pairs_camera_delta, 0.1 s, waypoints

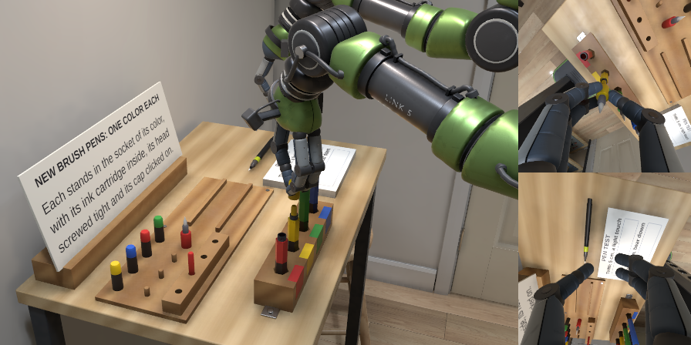R 51 -152 1231, -1 88 47, 100 5 -7, 30, tips 0 -24 145, 12 23 147, -12 23 146. L 52 12 887, 1 90 44, -48 -38 79, 6, tips 0 12 145, 12 -12 146, -12 -11 146. Base. Camera 585, 1 -88 -47

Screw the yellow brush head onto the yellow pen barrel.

R: position x=+0 y=+0 z=+1 rotation rx=+0.5 ry=-0.6 rz=+0.2 grip=+1 thumb thumb_x=+0 thumb_y=+0 thumb_z=+0 index index_x=+0 index_y=+1 index_z=+0 middle middle_x=+0 middle_y=+0 middle_z=+0 | L: position x=+1 y=+13 z=+7 rotation rx=+0.2 ry=-0.1 rz=+0.2 grip=-6 thumb thumb_x=+0 thumb_y=-9 thumb_z=-3 index index_x=+0 index_y=+8 index_z=-3 middle middle_x=+0 middle_y=+8 middle_z=-3 | base forward=-1 left=+0 turn_left=+0.0
